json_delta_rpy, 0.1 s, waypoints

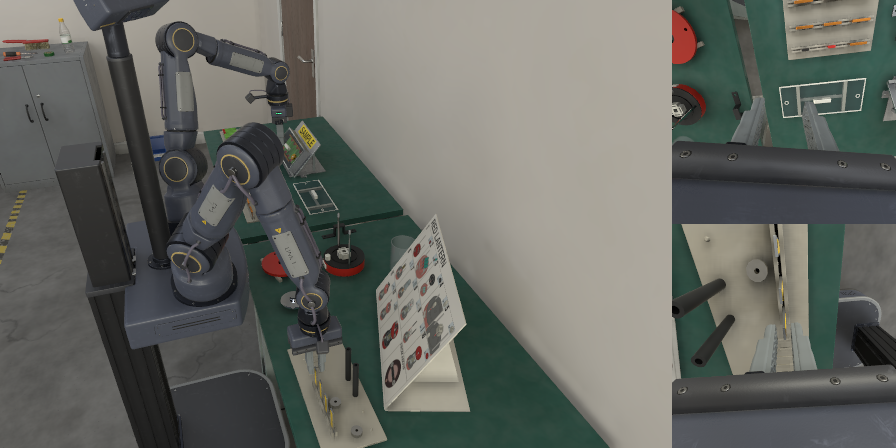R 266 -408 83, 0 0 -100, -100 0 0, 14. L 381 371 308, 0 0 -100, 20 98 0, 40. Base. Camera 59 -1211 983, 26 81 -53, 95 -31 -1

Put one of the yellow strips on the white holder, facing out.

{"right": {"position": {"x": -0.4, "y": 0.6, "z": -15.3}, "rotation": {"roll": 0.0, "pitch": -0.1, "yaw": 0.0}}, "left": {"position": {"x": -0.5, "y": 0.7, "z": -0.1}, "rotation": {"roll": 0.0, "pitch": -0.2, "yaw": 0.2}}}
